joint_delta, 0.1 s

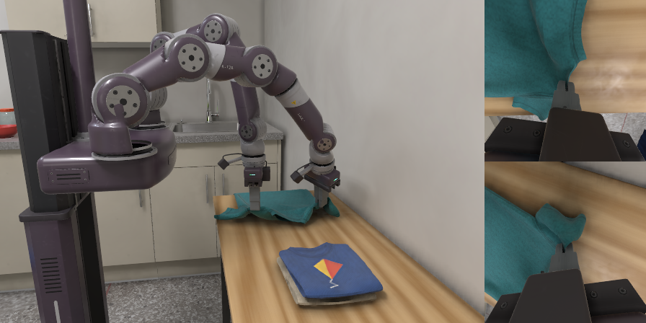R joints -16 59 24 56 33 31 -40, 578 25 59, 15 33 -93, 51 -83 -22, 3. L joints -30 40 24 104 -8 11 24, 373 15 63, 3 1 -100, -24 -97 -2, 2. Torso joints 741. Base. Camera 208 -914 421, 13 96 -23, 99 -14 -1

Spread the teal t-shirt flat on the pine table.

R530511499501467512494497 L463549478452580528452498 B500500500
